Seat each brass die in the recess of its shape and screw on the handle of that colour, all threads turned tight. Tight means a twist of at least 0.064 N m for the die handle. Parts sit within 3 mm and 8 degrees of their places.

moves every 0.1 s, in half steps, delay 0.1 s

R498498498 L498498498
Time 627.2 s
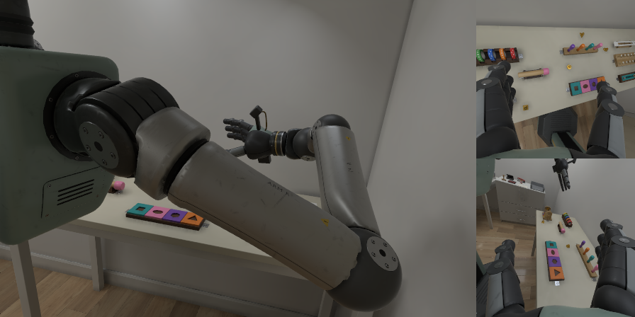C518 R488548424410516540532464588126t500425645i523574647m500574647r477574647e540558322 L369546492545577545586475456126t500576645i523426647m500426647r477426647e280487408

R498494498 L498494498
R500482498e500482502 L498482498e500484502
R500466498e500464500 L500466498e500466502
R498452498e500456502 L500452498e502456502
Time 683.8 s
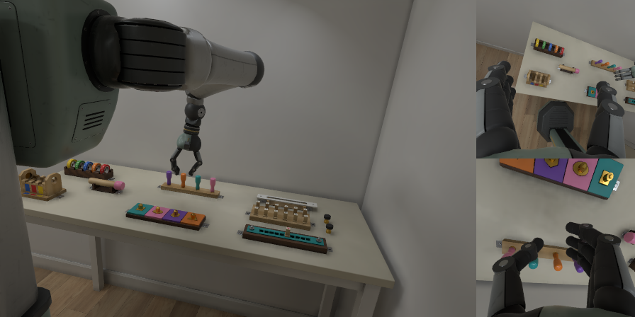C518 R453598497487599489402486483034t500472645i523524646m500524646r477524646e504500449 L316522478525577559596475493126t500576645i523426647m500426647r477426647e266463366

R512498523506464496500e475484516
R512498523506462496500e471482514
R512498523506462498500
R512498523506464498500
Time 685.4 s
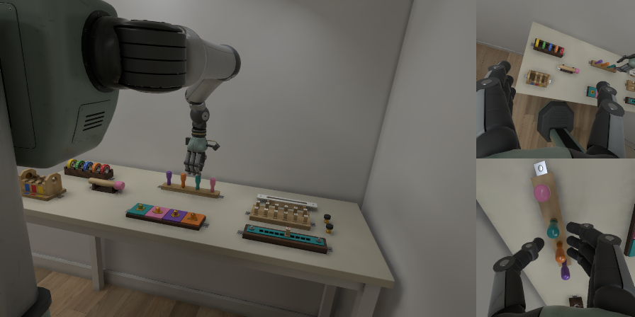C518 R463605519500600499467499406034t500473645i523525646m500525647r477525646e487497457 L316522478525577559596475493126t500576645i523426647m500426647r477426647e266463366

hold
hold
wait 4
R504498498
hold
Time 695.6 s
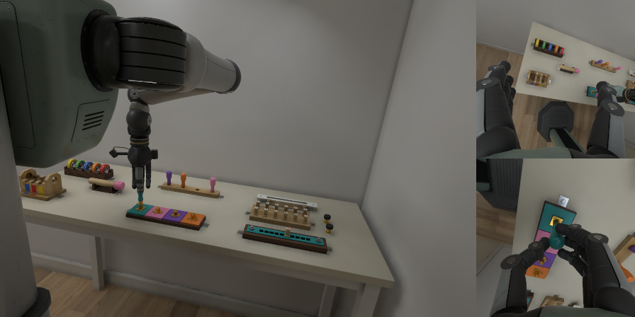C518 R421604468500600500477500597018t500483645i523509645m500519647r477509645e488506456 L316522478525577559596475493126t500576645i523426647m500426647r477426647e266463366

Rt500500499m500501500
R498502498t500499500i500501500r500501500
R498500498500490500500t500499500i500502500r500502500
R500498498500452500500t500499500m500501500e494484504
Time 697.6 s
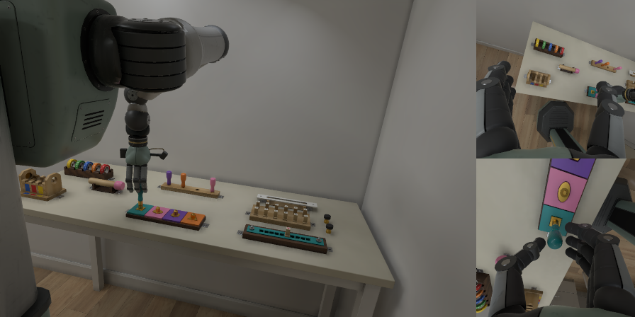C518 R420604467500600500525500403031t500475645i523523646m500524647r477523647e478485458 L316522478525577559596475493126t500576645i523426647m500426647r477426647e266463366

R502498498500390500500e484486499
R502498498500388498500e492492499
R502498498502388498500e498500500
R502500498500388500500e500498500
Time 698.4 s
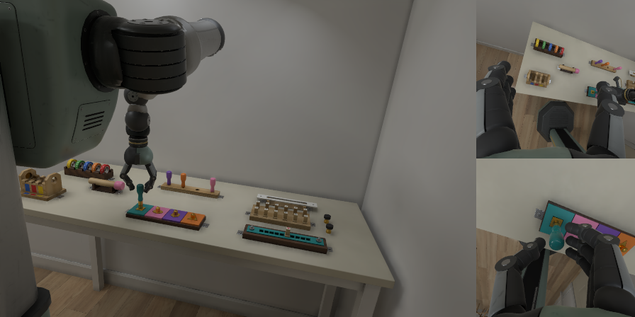C518 R420604467500600500594500535031t500475645i523523646m500524647r477523647e474481458 L316522478525577559596475493126t500576645i523426647m500426647r477426647e266463366

R502498498500388500500
R502498498502386500500
R500498498502394500500t500502500i500499500m500498500r500498500
R500498498500432500500t500505500i500496500m500495500r500495500
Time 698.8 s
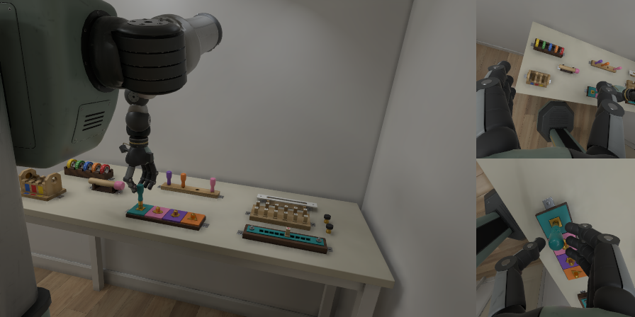C518 R420604467500600500538500593031t500475645i523523646m500524647r477523647e472478457 L316522478525577559596475493126t500576645i523426647m500426647r477426647e266463366

R502498498500470500500t500505500i500492500m500495500
R502500498500492500500t500505500i500496500m500495500r500495500
Rt500505500i500496500m500494500r500495500
Rt500505500i500496500m500499500
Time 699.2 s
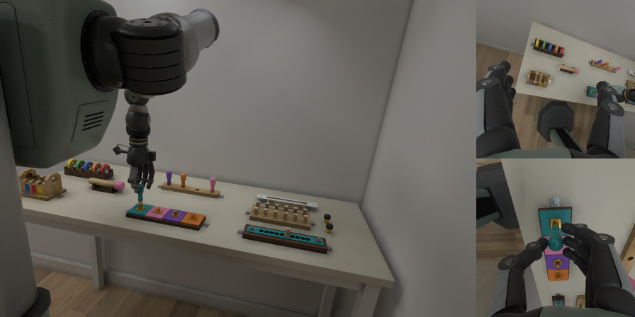C518 R420604467500600500516500599021t500480645i523517646m500519647r477517647e470476457 L316522478525577559596475493126t500576645i523426647m500426647r477426647e266463366

Rt500510497i500496499m500494498r500496499
Rt500519491i500492496m500489495r500492496
Rt500521489i500491496m500485494r500491496
R502498498t500515493i500495498m500485495r500495498
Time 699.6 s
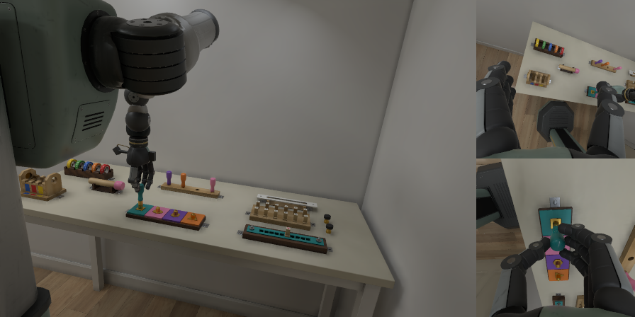C518 R420604467500600500516500599018t500485644i523511644m500521647r477511644e470476457 L316522478525577559596475493126t500576645i523426647m500426647r477426647e266463366

R502498498500504500500i500497500m500481494r500497500
R500498496500542500500t500511496m500480494
R498498494500586502500t500510496
R500498494500608502500t500510496
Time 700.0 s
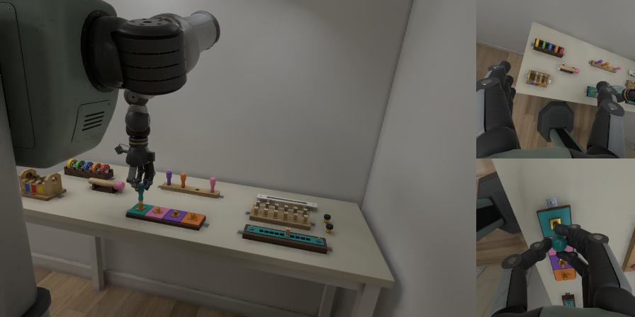C518 R420604467500600500536500593018t500487643i523507643m500522647r477506644e471477457 L316522478525577559596475493126t500576645i523426647m500426647r477426647e266463366

R500498496500612502500t500509496i500501500m500485496r500501500
R500498498500612502500t500508497i500502501r500502501
R500500500500612502500t500507497m500487496e518526501
R500500500500610502500t500506498i500502501m500485496r500502501
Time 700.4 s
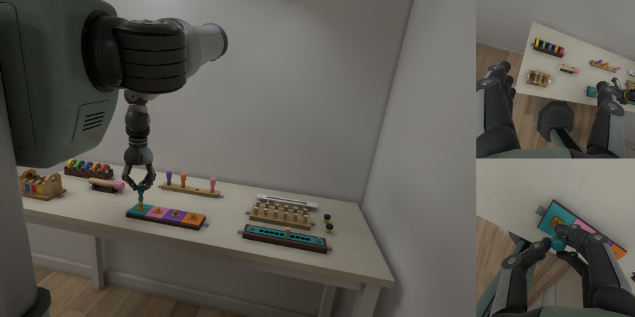C518 R420604467500600500594500535018t500486644i523508644m500522647r477507644e477484458 L316522478525577559596475493126t500576645i523426647m500426647r477426647e266463366

R500498498498612502500t500506498m500486496
R502498498500612502500t500506498r500502500
R502500500500612500500t500506498i500501501m500488497
R502500500500612502500t500505498e512526499
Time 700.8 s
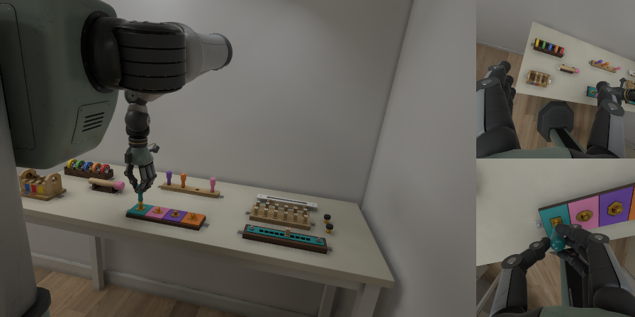C518 R420604468500600500589500455018t500485645i523509644m500521647r477509645e481490458 L316522478525577559596475493126t500576645i523426647m500426647r477426647e266463366

R502500500500614502500i500501501m500487497
R504500498500614500500i500501500r500501501
R504500498500612500500
R504500498500612502500e512522499
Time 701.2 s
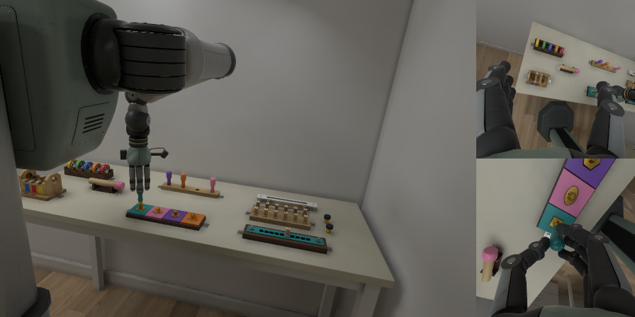C518 R420604468500600500526500404018t500483645i523510645m500520648r477510645e483496458 L316522478525577559596475493126t500576645i523426647m500426647r477426647e266464366

R504500498500612502500m500489496
R504500498500612500500
R502500496500612500500
R502500496502612500500e500504500
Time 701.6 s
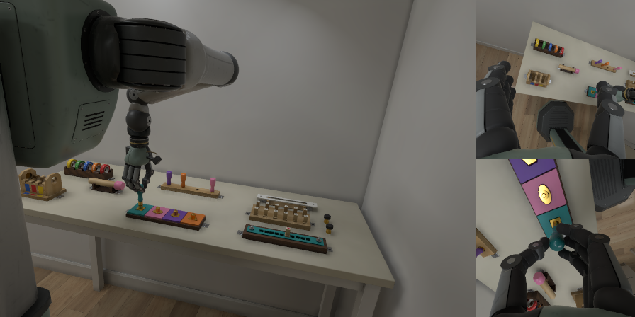C518 R420604468500600500446500416018t500483645i523511645m500519647r477511645e486501457 L316522478525577559596475493126t500576645i523426647m500426647r477426647e266463366

R504500498502612500500e500498500
R504500498500612502500e500504500
R502500496500612502500e500498500
R502500496500612502500
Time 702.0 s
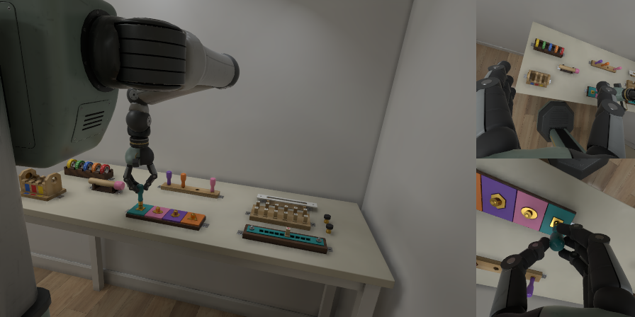C518 R421605468500600500401500484018t500483645i523511645m500519647r477511645e487503457 L316522478525577559596475493126t500576645i523426647m500426647r477426647e266463366

R502500496500610500500t500508497m500488496e500502500
R502500496500612500500e496494502
R500500494500612500500
R502500494500612502500e502520498
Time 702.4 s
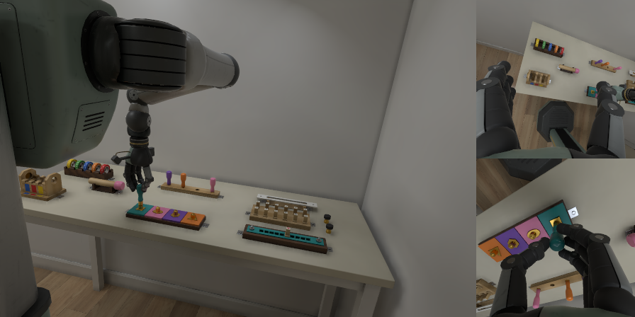C518 R421605468500600500422500562018t500483645i523511645m500519647r477511645e486502457 L316522478525577559596475493126t500576645i523426647m500426647r477426647e266463366

R502500496500606502500t500506498m500490497e504510498
R502500496500570500500t500502499m500496499
R502500496500528500500t500499500m500501500
R500500498i500501500r500501500
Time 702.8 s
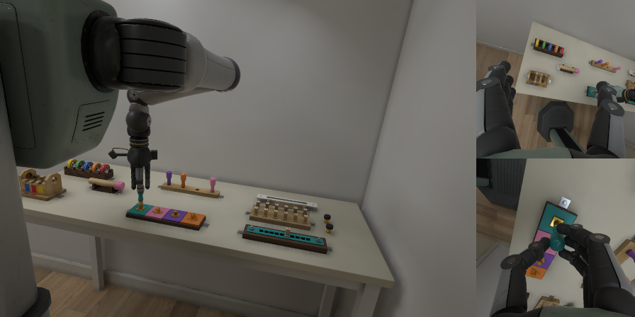C518 R421605467500600500473500596019t500483645i523511645m500520647r477511645e487505456 L316522478525577559596475493126t500576645i523426647m500426647r477426647e266463366

R500498502500494500500t500499500i500502500r500502500
R500496502500456500500t500499500m500501500e492484503
R502496500502414500500t500497500i500503500m500502500r500504500
R500496498502392500500t500493500i500508501m500505500r500509501
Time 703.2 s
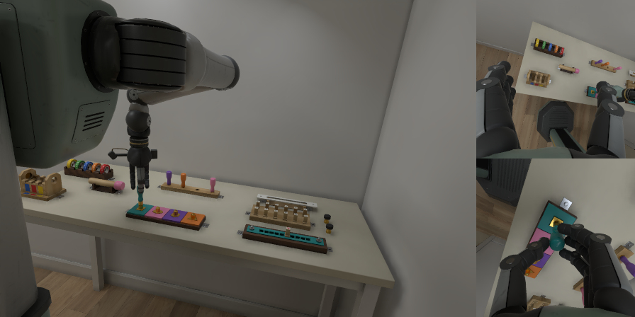C518 R420604468500600500453500588022t500482645i523512645m500522647r477512645e487504457 L316522478525577559596475493126t500576645i523426647m500426647r477426647e266463366

R500496498500388498500i500509501m500504499r500509501e485472507
R500498498500388498500i500508501m500501499r500508501
R502498500500386500500t500498500m500499500
R502498498500388500500m500498500e490472501
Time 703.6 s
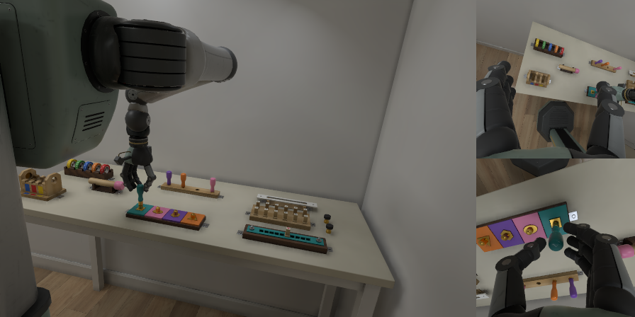C518 R420604468500600500403500525032t500475645i523521646m500525647r477521646e485498457 L316522478525577559596475493126t500576645i523426647m500426647r477426647e266463366

R500498498500388500500i500502500
R500498498500388498500
R500498498500388498500e484470503
R500498498500388500500
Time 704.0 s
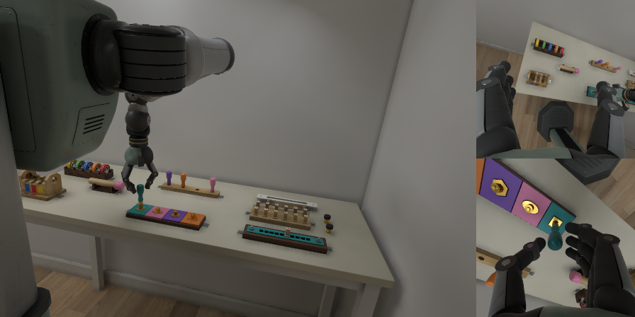C518 R420604468500600500416500445031t500475645i523523646m500524647r477523647e482493458 L316522478525577559597475493126t500576645i523426647m500426647r477426647e266464366

R500498498500388500500e484466501
R502500496500390500500
R502498498502388498500
R500498498502388498500
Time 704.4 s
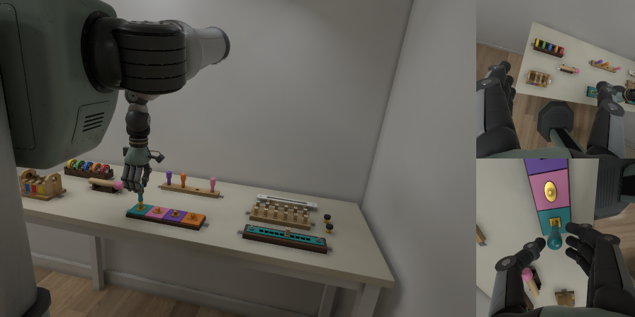C518 R420604468500600500484500401031t500475645i523523646m500524647r477523647e478486458 L316522478525577559596475493126t500576645i523426647m500426647r477426647e266464366

R500498498500386500500e476466498
R502498498500388500500e488484499
R502498498500388498500
R502500496500390498500e498504502
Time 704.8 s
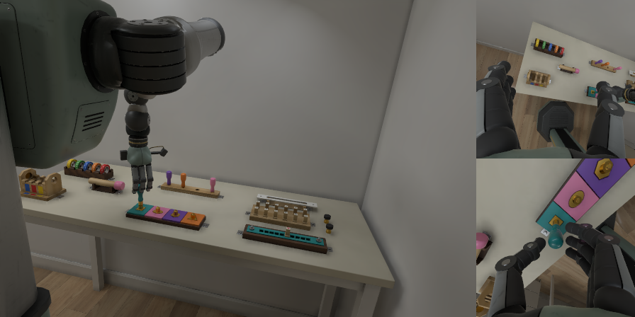C518 R420604467500600500563500423031t500475645i523523646m500524647r477523647e475481458 L316522478525577559596475493126t500576645i523426647m500426647r477426647e266463366

R502498498500390500500
R502500498500388500500e506508500
R502502498502386500500e504508500
R502502496500388500500e506510500
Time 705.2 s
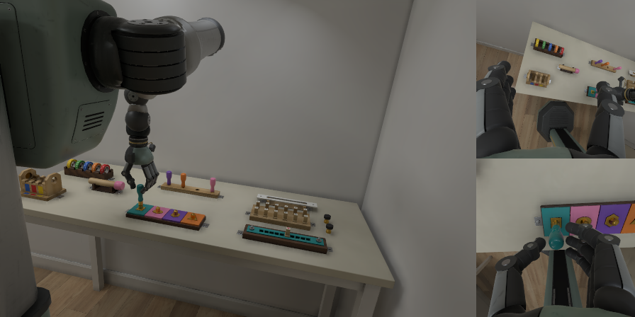C518 R420604467500600500600500494031t500475645i523523646m500524647r477523647e474480458 L316522478525577559596475493126t500576645i523426647m500426647r477426647e266463366

R504498498500388498500e496502502
R504500498502388498500e498504502
R502500498502386500500
R502500496500388500500
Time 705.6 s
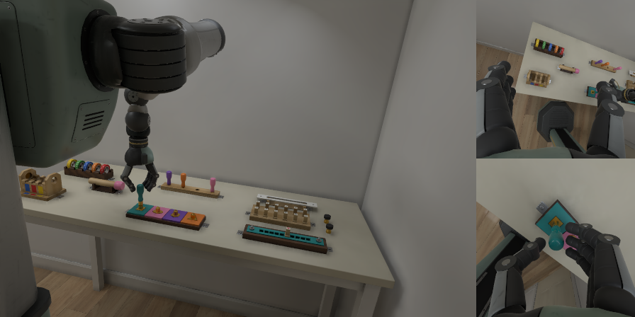C518 R420605467500600500571500570031t500475645i523523646m500524647r477523647e475481458 L316522478525577559596475493126t500576645i523426647m500426647r477426647e266463366

R502496498500392498500t500502500i500499500m500498500r500499500
R500498498500428498500t500505500i500496500m500495500r500495500
R500498498500468500500t500505500i500493500m500495500
Rt500505500i500496500m500494500r500495500
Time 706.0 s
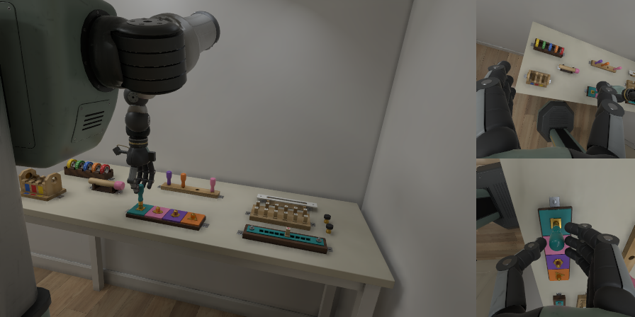C518 R420605467500600500515500599025t500478645i523521646m500521647r477520647e471477457 L316522478525577559596475493126t500576645i523426647m500426647r477426647e266463366

R502498498500498500500t500505500i500496500m500494500r500495500
Rt500505500i500496500m500495500r500495500
R502500498t500500499m500500499
Rt500509496i500497499m500493497r500497498
